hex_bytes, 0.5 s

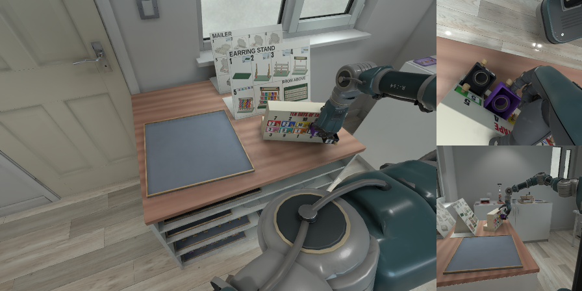R 380 467 536, 5 71 70, -6 71 -71, 55, tips 14 -1 124, 15 93 125, 6 44 75, -10 40 66, -21 39 60. Base. Head -50 48. Camera 1421, 0 74 67, 100 0 0

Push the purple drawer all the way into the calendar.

8037DC80286480C7FA9A680583A7F78057CF7FE800800800800800800800800800800800800800800
